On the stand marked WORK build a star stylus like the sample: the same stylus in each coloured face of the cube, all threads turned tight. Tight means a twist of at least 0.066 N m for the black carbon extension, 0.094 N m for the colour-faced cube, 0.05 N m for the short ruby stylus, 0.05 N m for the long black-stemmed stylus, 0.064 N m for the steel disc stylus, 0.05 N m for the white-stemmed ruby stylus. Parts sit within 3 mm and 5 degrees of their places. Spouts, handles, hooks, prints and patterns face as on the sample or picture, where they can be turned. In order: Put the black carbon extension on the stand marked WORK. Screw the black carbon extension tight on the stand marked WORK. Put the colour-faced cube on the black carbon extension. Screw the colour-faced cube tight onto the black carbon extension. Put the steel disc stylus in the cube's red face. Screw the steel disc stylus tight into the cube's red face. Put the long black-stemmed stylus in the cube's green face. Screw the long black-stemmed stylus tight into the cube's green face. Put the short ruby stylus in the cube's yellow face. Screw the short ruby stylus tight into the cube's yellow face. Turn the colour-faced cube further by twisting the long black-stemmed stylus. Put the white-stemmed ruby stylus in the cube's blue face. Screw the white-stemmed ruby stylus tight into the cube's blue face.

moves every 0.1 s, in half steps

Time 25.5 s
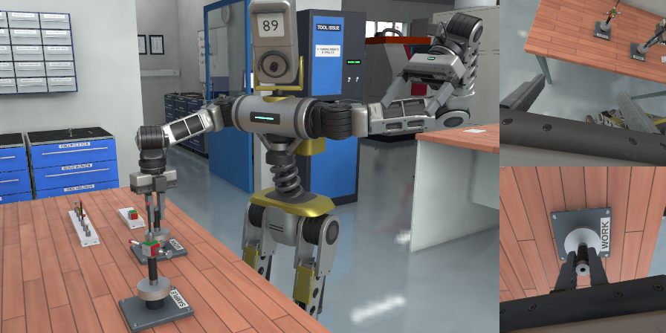C513 R437599512500600500581500558026e421559581 L581524474439574473453494588110e635531539

hold
R502502499500502500500
hold
hold
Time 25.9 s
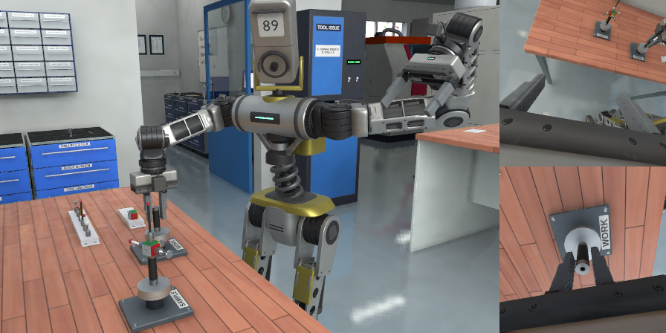C513 R438599512500600500584500555026e421559581 L581524474439574473453494588110e635531539

hold
R500500500500450500500
R500500500500400500500
R498500501500384500500
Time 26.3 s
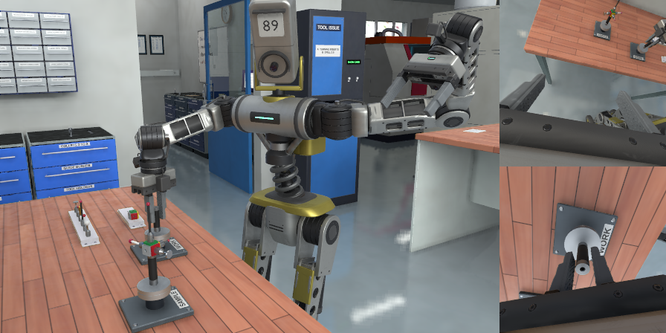C513 R438599512500600500549500587026e421558581 L581524474439574473453494588110e635531539

R498500501500384500500
R500500500500384500500
R500500500500382500500e499494498
R500500500500382500500
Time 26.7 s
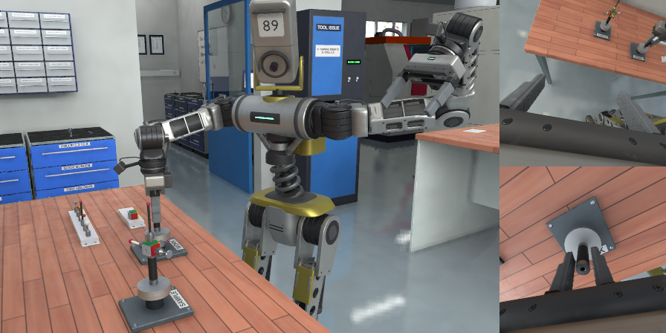C513 R438599512500600500462500593026e420555582 L581524474439574473453494588110e635531539

R500500500500384500500
R500500500500384500500
R500500500500382500500
R500500500500382500500
